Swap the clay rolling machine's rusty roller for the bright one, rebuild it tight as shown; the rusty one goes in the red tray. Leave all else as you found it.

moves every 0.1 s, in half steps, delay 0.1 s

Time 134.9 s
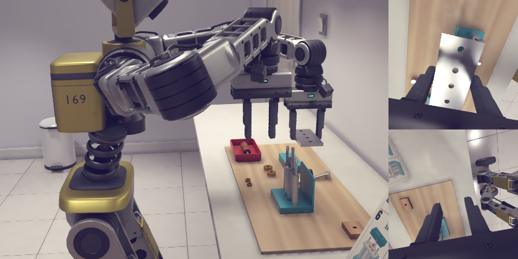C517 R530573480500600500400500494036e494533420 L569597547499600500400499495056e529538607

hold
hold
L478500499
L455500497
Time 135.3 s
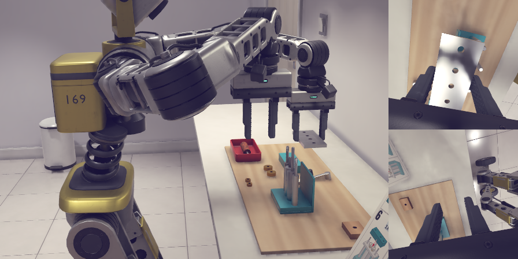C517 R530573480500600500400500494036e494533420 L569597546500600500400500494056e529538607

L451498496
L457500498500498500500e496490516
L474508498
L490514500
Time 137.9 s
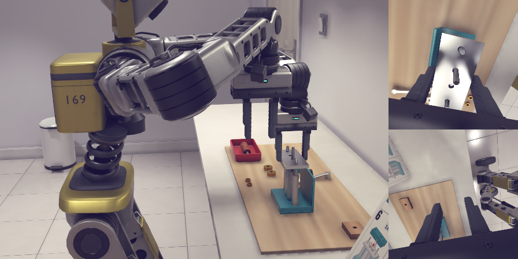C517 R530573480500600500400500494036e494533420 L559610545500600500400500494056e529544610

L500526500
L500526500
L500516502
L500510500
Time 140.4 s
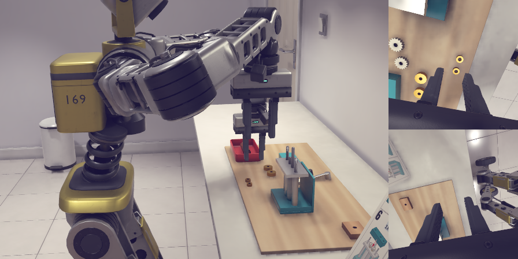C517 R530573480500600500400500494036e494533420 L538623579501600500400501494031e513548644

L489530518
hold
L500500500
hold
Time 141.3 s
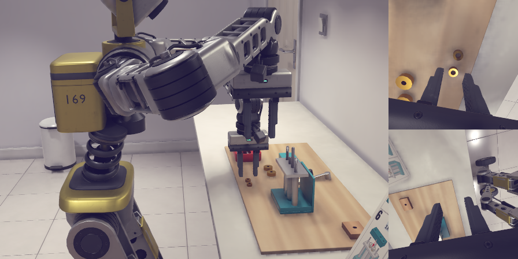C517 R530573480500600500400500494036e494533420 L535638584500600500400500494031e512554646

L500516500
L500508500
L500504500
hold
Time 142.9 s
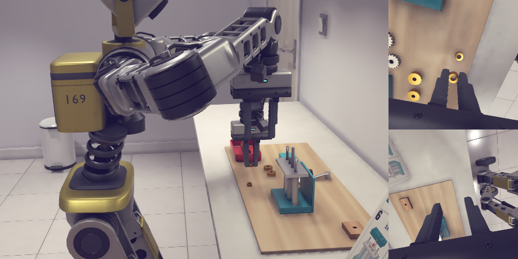C517 R530573480500600500400500494036e494533420 L539622578500600500400500494015e514547643

L536414437
L539418433
L543428426
L546438421
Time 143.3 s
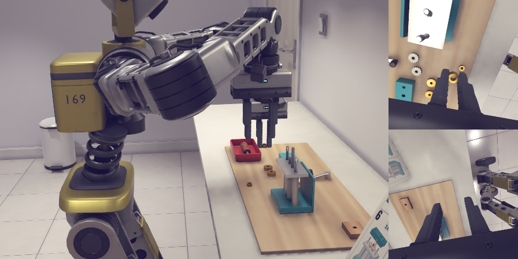C517 R530573480500600500400500494036e494533420 L547604563499600500400499494015e522540630

L550456413e532474413
Re496496499 L552470412500500498500
L543484426
L531494448
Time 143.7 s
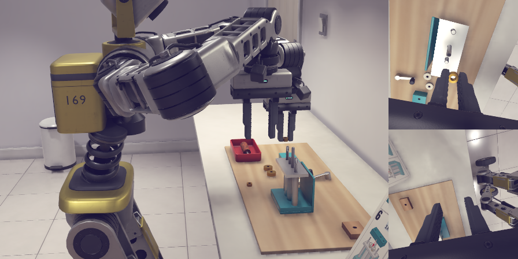C517 R530573480500600500400500495036e494533420 L557597547499600501400499494015e527536615

L517500473
hold
hold
hold
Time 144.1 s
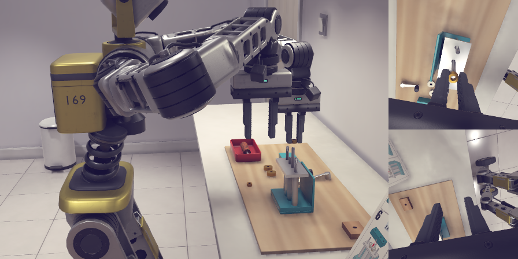C517 R530573480500600500400500494036e494532420 L560597542500600500400500494015e529536607

L500510502
L500516502
L500518500
L500516500
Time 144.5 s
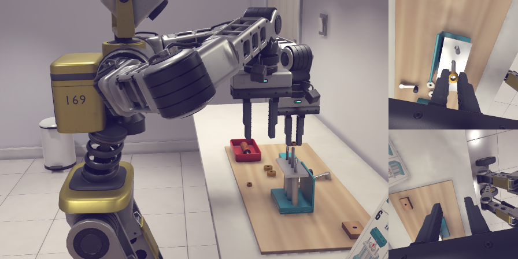C517 R530573480500600500400500494036e494532420 L559599542500600500400500494015e529537607

L500510500
hold
hold
L500520500
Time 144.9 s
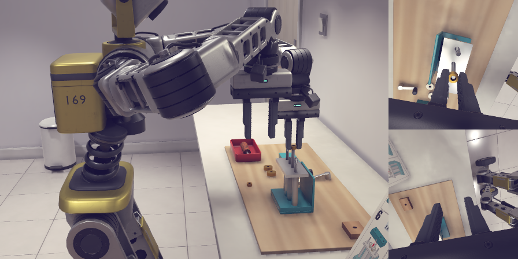C517 R530573480500600500400500494036e494532420 L559601542500600500400500494015e529539607

L500542500
L500550500
L500546500
L500532500
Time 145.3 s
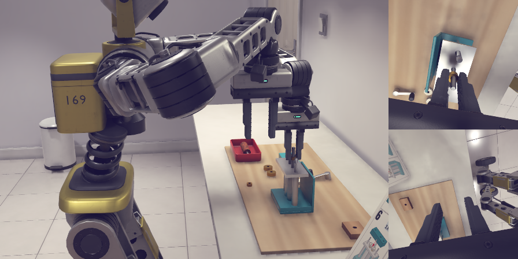C517 R530573480500600500400500494036e494532420 L559610542500600500400500494015e530544607

L500518500
L500512500
L500508500500500500512
hold
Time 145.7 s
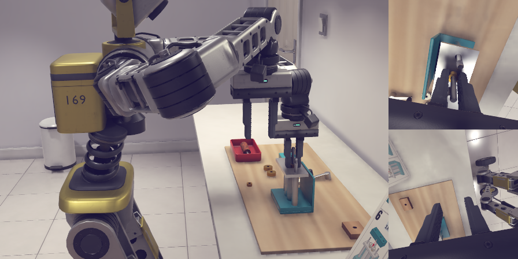C517 R530573480500600500400500494036e494532420 L559613542500600500400500494016e530546607

hold
L500500500
L500496500
L500476500
L500452500e500472502
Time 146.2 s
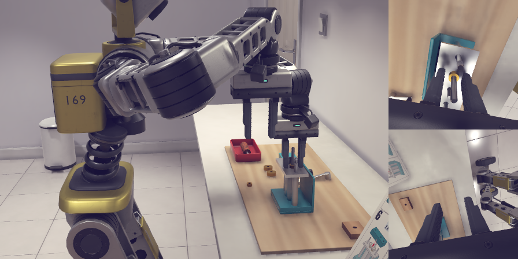C517 R530573480500600500400500494036e494532420 L559613542500600500400500494027e530546607

L500434502e496460507
L494428507e496460509
L479450528e492474533
L464478553500500500503e485482562
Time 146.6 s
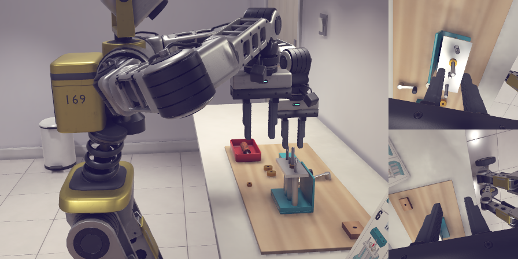C517 R530573480500600500400500494036e494532420 L558598544500600500400500494027e529537611

L451514574e478498581
L443542581e472512588
L444570577
L450590570
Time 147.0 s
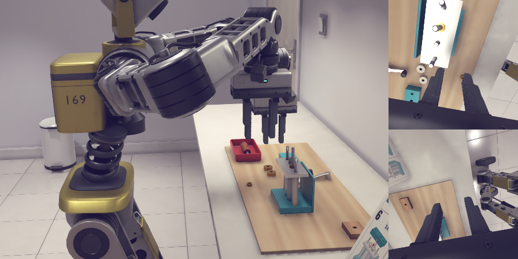C517 R530573480500600500400500494036e494532420 L546606561501600500400501494030e523539629

L455600565
L459598558
L466582547
L475560533
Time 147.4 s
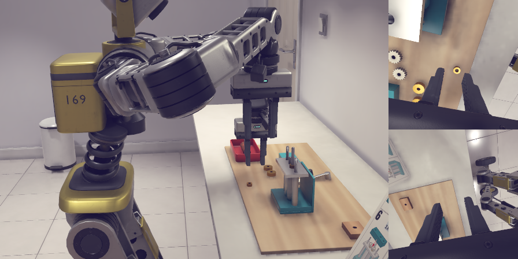C517 R530573480500600500400500494036e494532420 L538625573500600500400500494030e518548638

L487532518
L497510505
hold
hold
L500524500e503508495
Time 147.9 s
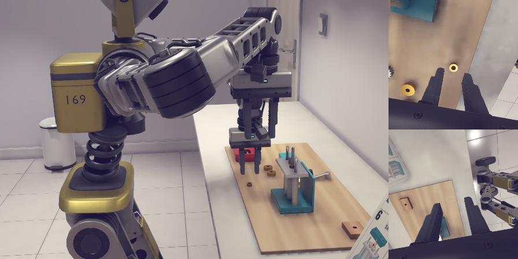C517 R530573480500600500400500495036e494532420 L536631576500600500400500494030e516552641

L500544500e504518493
L500542500e504516493
L500528500
L500516500
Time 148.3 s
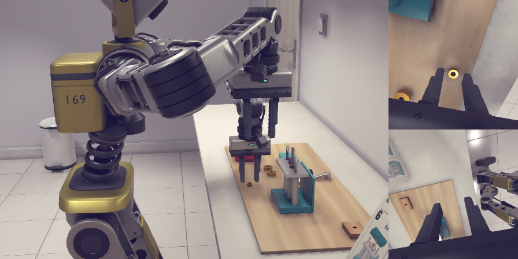C517 R530573480500600500400500494036e494532420 L535638576500600500400500494030e516555640

L500508500500500500470
hold
hold
hold
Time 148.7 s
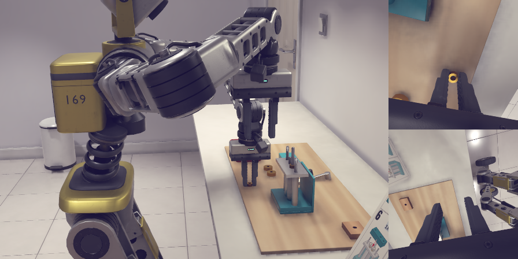C517 R530573480500600500400500494036e494532420 L535640576500600500400500494015e517556639

L500496500
L500478500
L500456498
L509432490
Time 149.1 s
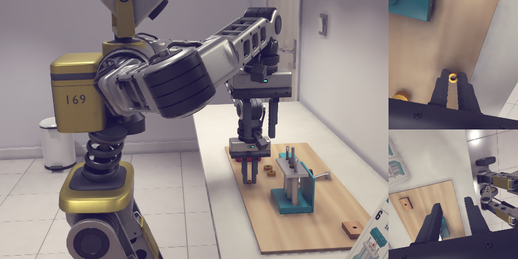C517 R530573480500600500400500494036e494532420 L536635576500600500400500494015e516553640

L519414480
L529404466
L537402458
L543404449e526450453
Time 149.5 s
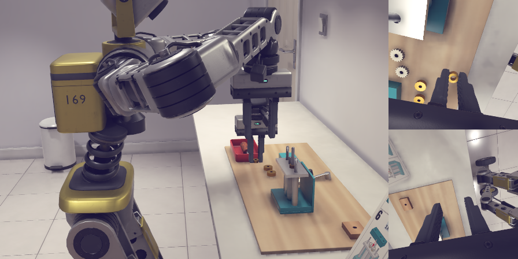C517 R530573480500600500400500495036e494532420 L541615569500600500400500494015e519544636

L549410442e526450445
L557426434
L561446428
L554468437
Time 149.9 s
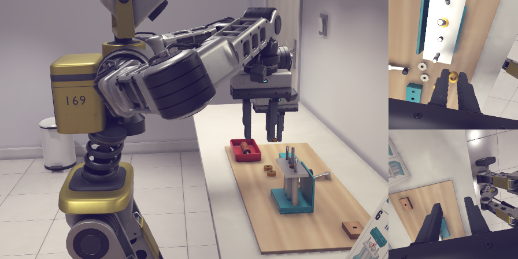C517 R530573480500600500400500494036e494533420 L553598555499600500400499494015e526536621

L540488452
L523498475
L508500492
hold
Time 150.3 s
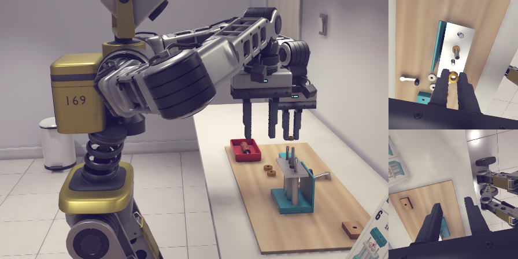C517 R530573480500600500400500494036e494532420 L559597548500600500400500494015e528537613

hold
L500520502
L500538502
L500542500
L498536500
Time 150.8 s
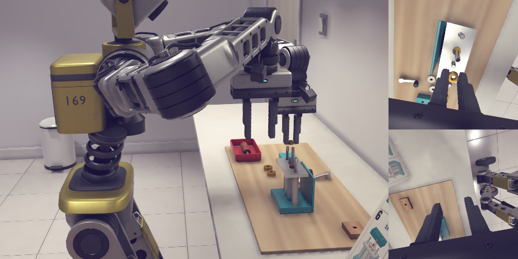C517 R530573480500600500400500494036e494533420 L559601549500600500400500494015e528539613

L500528500e503510497
L500522500e500502500
L500518500
L500516500
